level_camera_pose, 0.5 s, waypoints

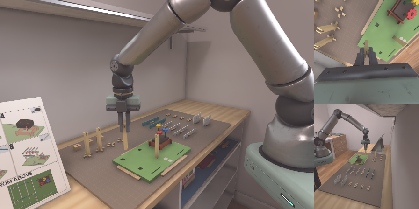R -115 268 628, 0 100 0, 100 0 -2, 11. Base. Camera 1202, 0 27 96, 100 0 0
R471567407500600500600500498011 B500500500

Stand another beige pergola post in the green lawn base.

R483569392500600500585500448000
